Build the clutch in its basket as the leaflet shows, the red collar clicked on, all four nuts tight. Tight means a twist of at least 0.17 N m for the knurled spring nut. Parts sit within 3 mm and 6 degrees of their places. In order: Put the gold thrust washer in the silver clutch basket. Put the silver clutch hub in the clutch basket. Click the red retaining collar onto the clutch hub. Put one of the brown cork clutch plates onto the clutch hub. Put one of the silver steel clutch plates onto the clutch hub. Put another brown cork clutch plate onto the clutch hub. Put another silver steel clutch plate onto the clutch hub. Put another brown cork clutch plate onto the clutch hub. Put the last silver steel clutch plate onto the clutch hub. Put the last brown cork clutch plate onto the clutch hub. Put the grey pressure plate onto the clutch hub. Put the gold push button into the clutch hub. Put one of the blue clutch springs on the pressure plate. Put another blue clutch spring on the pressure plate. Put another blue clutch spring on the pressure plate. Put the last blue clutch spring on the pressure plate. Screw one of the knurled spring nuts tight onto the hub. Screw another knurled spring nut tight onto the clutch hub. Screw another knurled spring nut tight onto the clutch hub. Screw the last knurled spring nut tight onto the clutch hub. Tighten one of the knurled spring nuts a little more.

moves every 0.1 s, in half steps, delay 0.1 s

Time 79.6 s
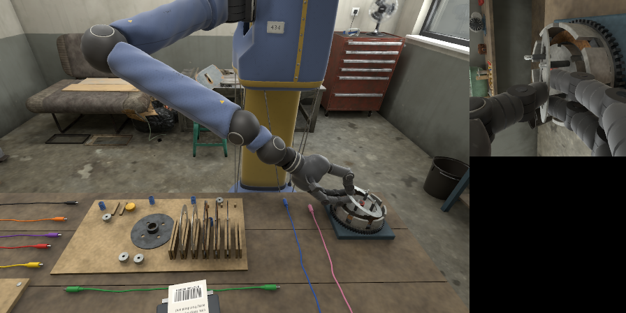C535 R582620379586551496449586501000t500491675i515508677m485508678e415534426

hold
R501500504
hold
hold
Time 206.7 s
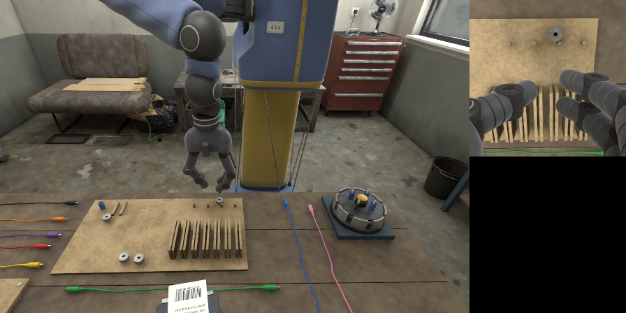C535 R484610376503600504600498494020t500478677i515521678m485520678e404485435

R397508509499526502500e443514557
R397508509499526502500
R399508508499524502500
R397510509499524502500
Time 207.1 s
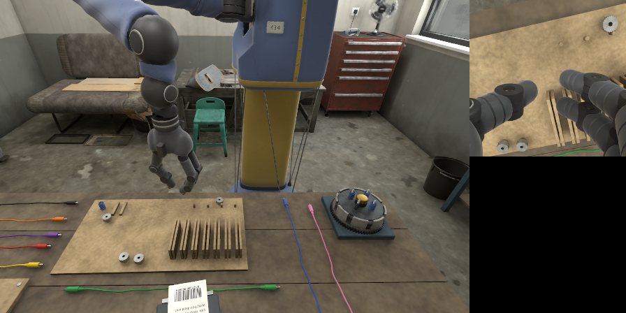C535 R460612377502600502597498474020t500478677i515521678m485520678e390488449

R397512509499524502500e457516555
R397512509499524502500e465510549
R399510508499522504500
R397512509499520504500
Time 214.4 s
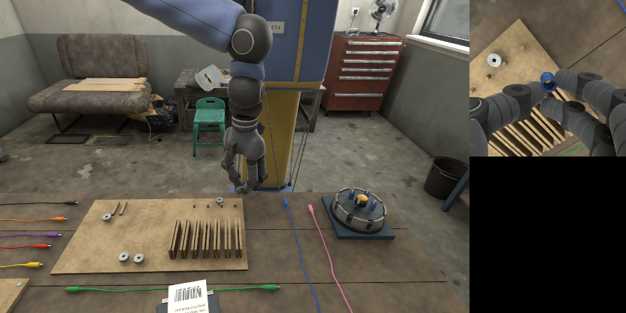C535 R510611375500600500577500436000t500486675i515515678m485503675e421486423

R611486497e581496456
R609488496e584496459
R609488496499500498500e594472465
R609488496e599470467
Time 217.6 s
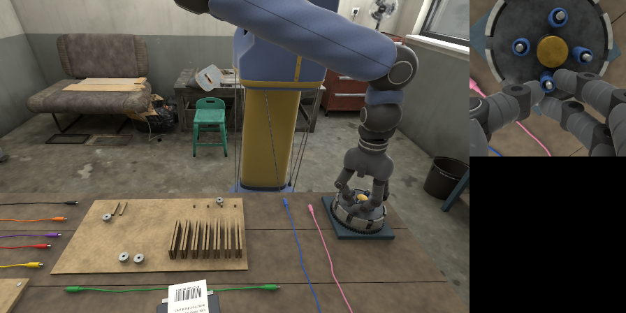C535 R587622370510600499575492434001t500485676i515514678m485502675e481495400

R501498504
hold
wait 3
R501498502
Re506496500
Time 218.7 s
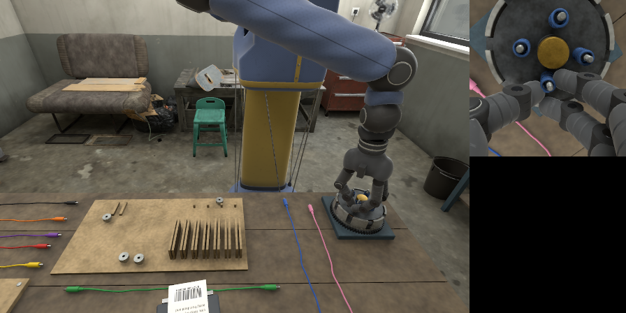C535 R587622371510600499575492434000t500486676i515514678m485502675e482495400

R501500502t500499500i500499500
Rt500498500i500501500m500502500
Rt500497500i500502500m500503500
Rt500496500i500503499m500505500
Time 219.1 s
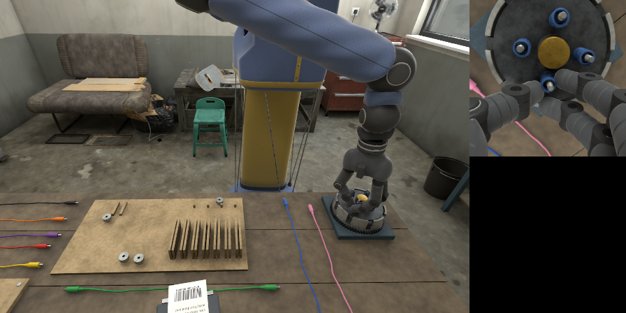C535 R587623371510600499575492434002t500484676i515516678m485502675e481495400

R502496501t500494500i500506499m500513501
R502484501t500496500i500506500m500514502
R502466501t500497500i500503500m500512502
R491456505500496500500i500500501m500507502
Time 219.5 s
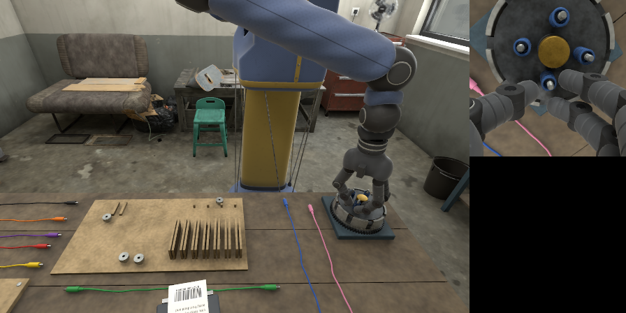C535 R586622371510600499575492434016t500479676i515521677m485513676e481494400

R473454509500492500500m500504501
R446462514500484500500
R418476520499468502500i500499500e428470517
R400490522499456502500e415470523
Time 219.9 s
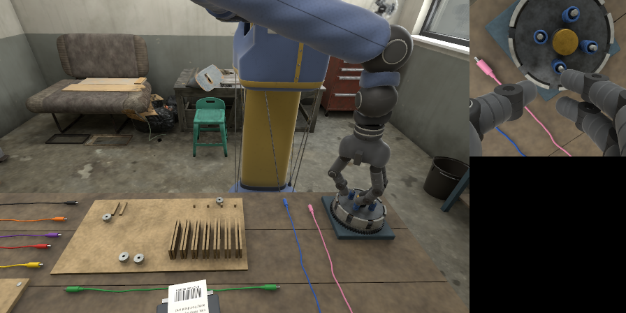C535 R580613372510599499579491439021t500478676i515522678m485520678e473488402

R397498524499450502500m500501500e418472526
R397502524499444502500e415478529
R398504523497440503500e421482529
R396506522497438503500e426478532
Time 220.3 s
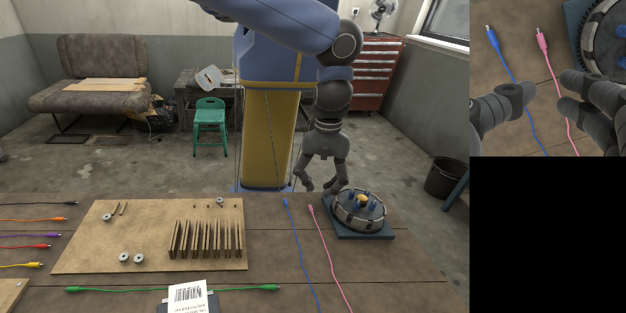C535 R557612377509600500596491473021t500478676i515521678m485521678e454481408

R397508524497436505500e432480533
R398510523497436505500e437482534
R397512524497436505500e439484535
R396514522498436507500e441486534
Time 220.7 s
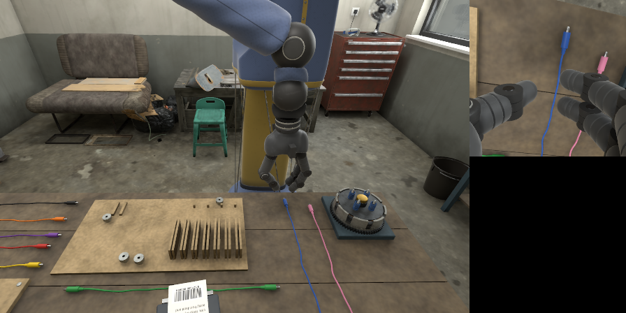C535 R533615381507600501597493522021t500478676i515521678m485521678e438476415

R397516524498438507500e441496534
R398518523498442507500e425522539
R400522522496448507500e418534543
R405526523498454507500e422548542
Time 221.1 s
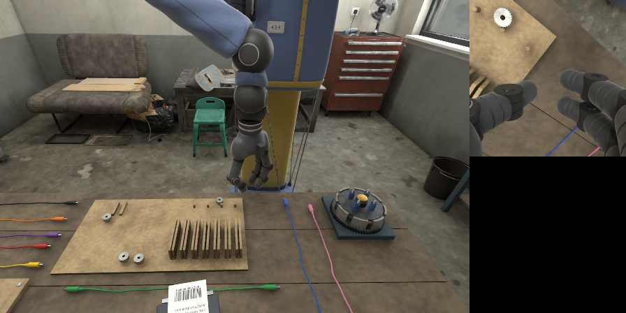C535 R510618386503600502577497564021t500478676i515521678m485521678e422476424

R420526517497464505500e434544538
R443528513499476504500e453538527
R472526510499488502500e471548514
R491520505e479546508
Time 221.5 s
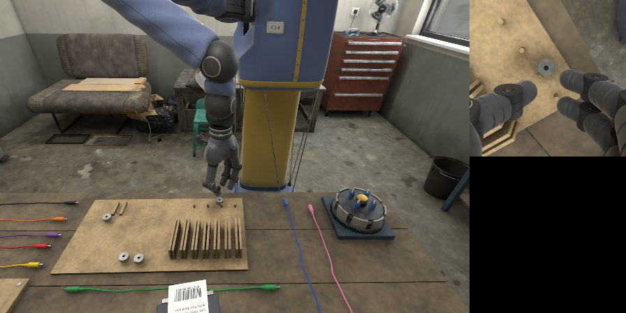C535 R492625389500600500556500583021t500478676i515521678m485521678e408484432

R499508502501500502500e490522503
R501500502
hold
hold
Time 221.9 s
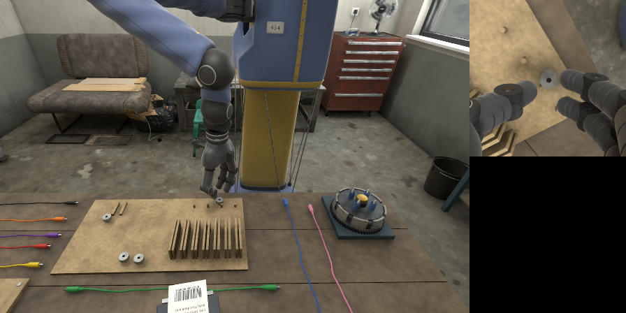C535 R490628390500600500554500584021t500478676i515521678m485521678e406490433

hold
R502514499t500497500i500503499m500503500
R502528499498498499500
R502530501i500503500
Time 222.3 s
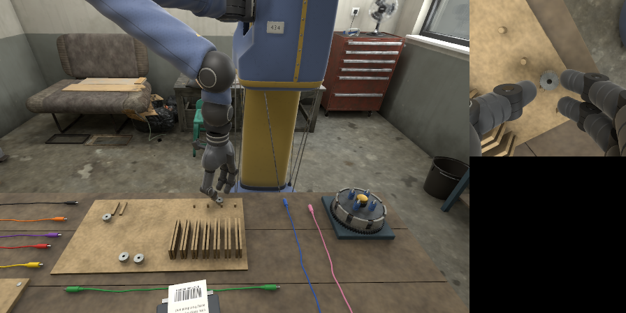C535 R490630390499600500554500584023t500476676i515522678m485522678e406491433

R501526502500500500500
R502522501
R503518503
hold
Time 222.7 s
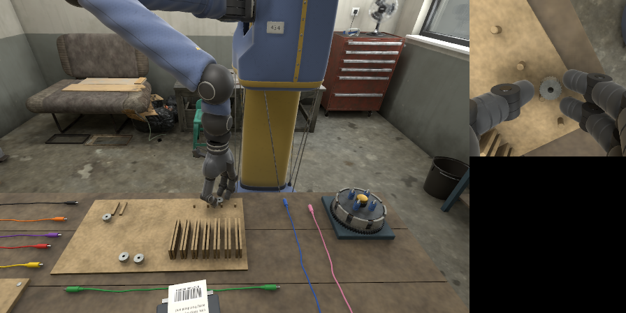C535 R490636389500600500554500584027t500475676i515524678m485524678e406495431

R501500502
hold
hold
R502498501t500504500i500496500m500497500
R502500501i500495500m500496500
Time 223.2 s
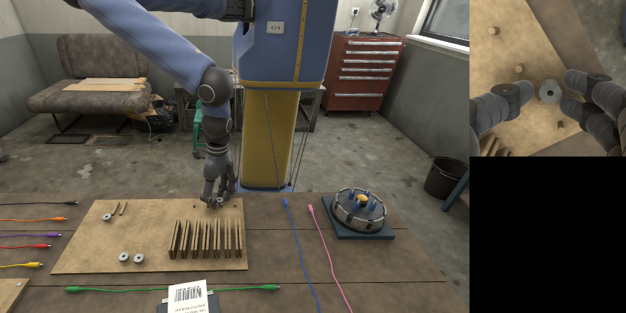C535 R490637389500600500554500584027t500475676i515524678m485524678e406496431

Rt500504500i500495500m500496500
Rt500504500i500495500m500496500
Rt500504500i500495500m500496500
Rt500504500i500495500m500496500
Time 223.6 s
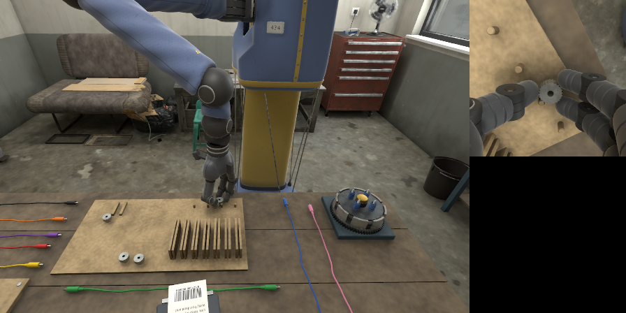C535 R490638389500600500554500584016t500480676i515518678m485519678e406496431

Rt500499500i500500499m500496500
R503494503t500501500i500499500m500499500
R503484503t500504498i500497498m500499499
R504470501500498500500t500508497i500494498m500497498
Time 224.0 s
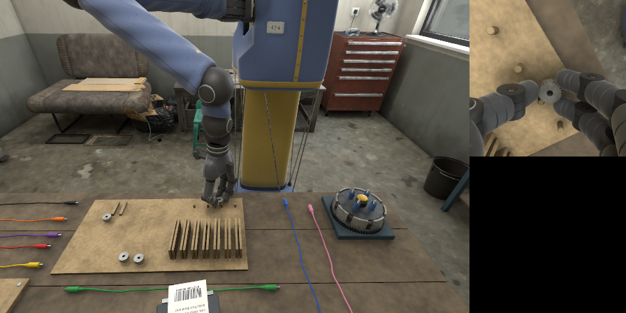C535 R490637390500600500554500584015t500480677i515517678m485517678e406496431

R513450501500486500500t500506498m500497499e501468504
R527434499500472500500i500495499m500497499e514456496
R550426493500452500500e529452486
R574426489501436502500t500505498e552450470
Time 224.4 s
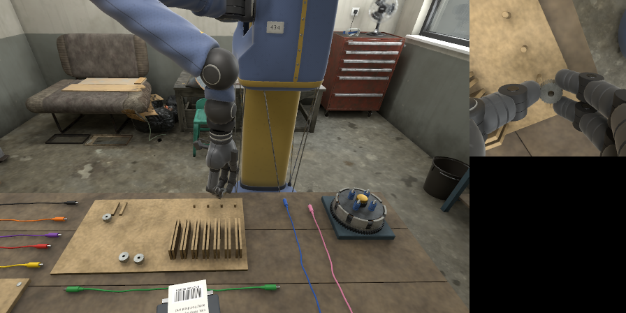C535 R494626389500600500540500592012t500482676i515517678m485517678e407489432

R590436488501424502500t500506498i500494498m500496499e568452461
R598446486501416502500t500507498e574452460
R598458486501412502500e584462457
R600464486500408500500i500493498e585464461
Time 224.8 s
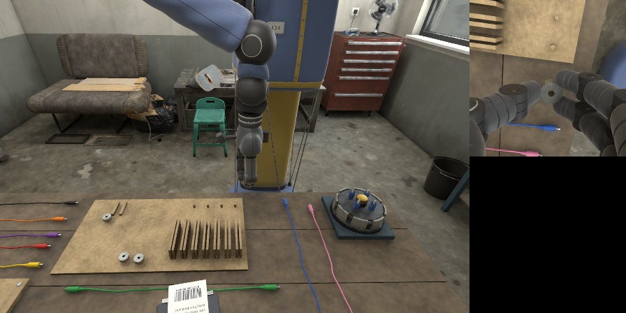C535 R514613386500600500480500598012t500482676i515516678m485517678e422478424

R598472486500408500500m500495498e584468465
R598474486500408500500e586470467
R598478488500408500500e589472470
R598482488498406501500e590474474
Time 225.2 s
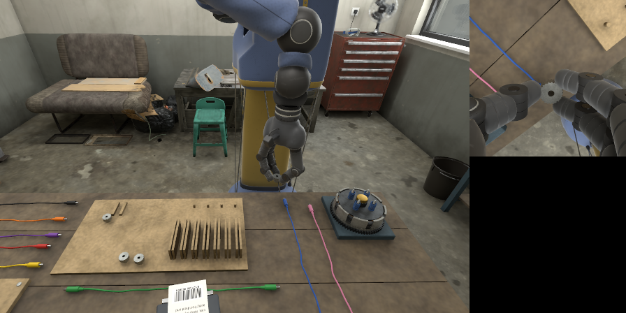C535 R535607383500600500421500562011t500482676i515516678m485516677e443469415

R598484486498406501500e595476477
R596486487500408500500e592480480
R600490486500408500500e597482482
R604492487500408500500e604480487
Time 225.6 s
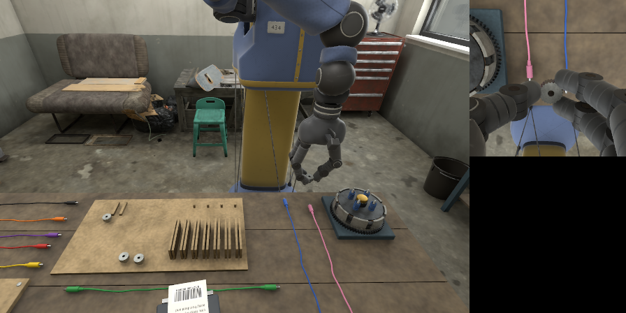C535 R556605379500600500400500495011t500482676i515516678m485516677e465463410

R606494486498408499500e608482492
R608496486498410499500
R610500485500416500500
R608504486500424500500
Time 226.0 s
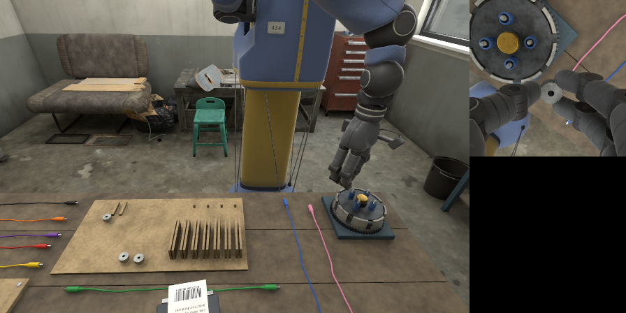C535 R580604376500600500427500432011t500482676i515516678m485516677e490458409

R594510487498438501500
R576516490498454499500
R547522496498474499500
R522524498
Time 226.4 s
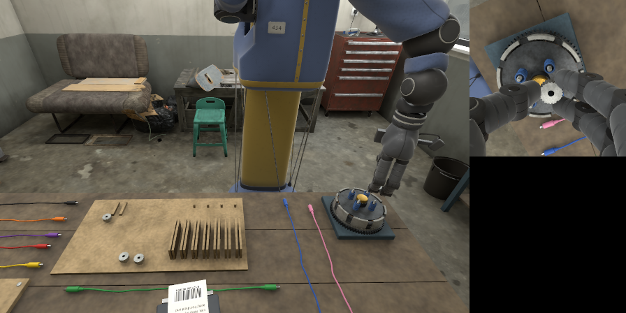C535 R599608373499600500462500408011t500482676i515516678m485516677e512459409

R506514500499498498500
hold
R499498502
hold
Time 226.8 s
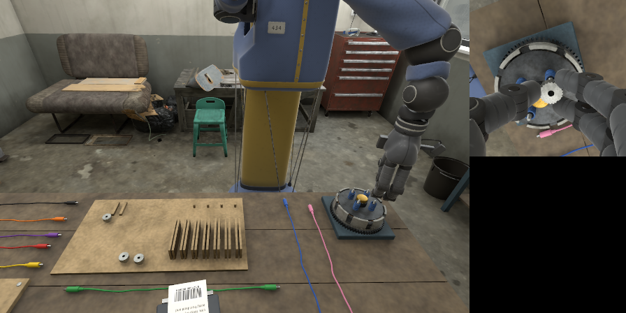C535 R600611373500600500464500407011t500482676i515516678m485516677e515461409

hold
R499506502498500499500
R496514501495500497500
R498514501495500497500
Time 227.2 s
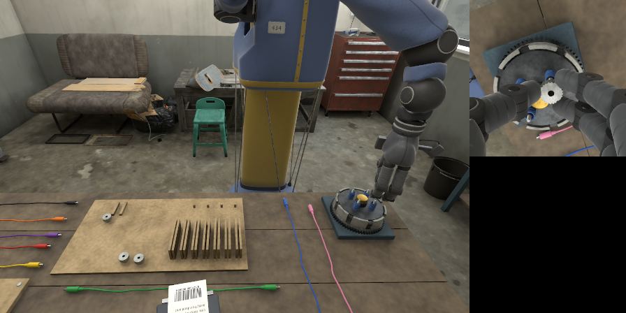C535 R600612373501600499464499407011t500482676i515516678m485516677e514462408

R501512502
R501510502
R501508502
R501508502
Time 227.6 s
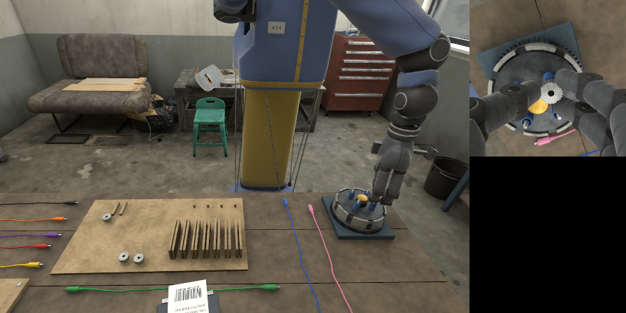C535 R599615373502600497464498407011t500482676i515516678m485516677e513464407

R501508502
hold
R501500502t500507497i500493497m500497499
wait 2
R501498502500524500500
